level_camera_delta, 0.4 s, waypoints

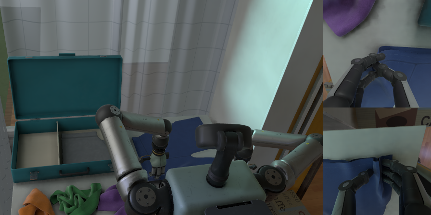R 539 1302 1168, 1 100 -3, 29 -4 -96, 19, tips 0 -17 143, 23 19 146, 0 19 146, -23 20 146. L 130 1248 1145, 1 100 0, -29 0 96, 0, tips 0 -2 140, 23 8 140, 0 -16 149, -23 8 141. Base. Camera 1320, 8 59 80, 99 -13 0

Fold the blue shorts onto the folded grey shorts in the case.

R500502500500500500517t500488502i500506501m500506501r500505501 L500500500t500485490i500499500m500525489r500500500 B500500500
